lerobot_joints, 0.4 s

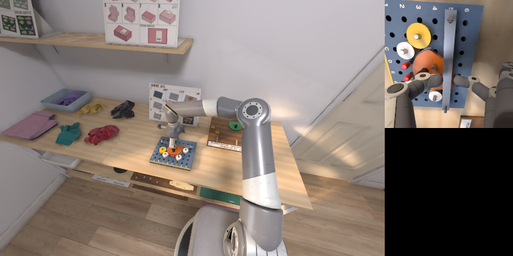R joints 0 59 66 91 -80 81 54, 513 395 61, 0 1 -100, 100 0 0, 19, tips 0 -23 158, 30 112 167, 0 20 160, -30 107 170. Torso joints 648. Base. Camera 18 174 758, 67 15 -72, 21 -98 0
{"j1.pos": 0.2, "j2.pos": 58.9, "j3.pos": 65.7, "j4.pos": 90.9, "j5.pos": -79.8, "j6.pos": 81.2, "j7.pos": 54.2, "grip.pos": 13, "thumb_x.pos": 0.0, "thumb_y.pos": -23.2, "thumb_z.pos": 157.9, "index_x.pos": 30.3, "index_y.pos": 112.5, "index_z.pos": 167.1, "middle_x.pos": 0.0, "middle_y.pos": 19.6, "middle_z.pos": 160.0, "ring_x.pos": -30.3, "ring_y.pos": 107.3, "ring_z.pos": 169.7, "t1.pos": 648.2, "forward.pos": 0.0, "left.pos": 0.0, "turn_left.pos": 0.0}

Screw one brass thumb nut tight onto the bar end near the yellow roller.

{"j1.pos": 0.2, "j2.pos": 58.8, "j3.pos": 65.8, "j4.pos": 90.8, "j5.pos": -79.7, "j6.pos": 81.4, "j7.pos": 54.0, "grip.pos": 13, "thumb_x.pos": 0.0, "thumb_y.pos": -22.6, "thumb_z.pos": 157.4, "index_x.pos": 30.3, "index_y.pos": 125.9, "index_z.pos": 155.7, "middle_x.pos": 0.0, "middle_y.pos": 20.4, "middle_z.pos": 160.0, "ring_x.pos": -30.3, "ring_y.pos": 124.1, "ring_z.pos": 157.5, "t1.pos": 648.2, "forward.pos": 0.0, "left.pos": 0.0, "turn_left.pos": 0.0}
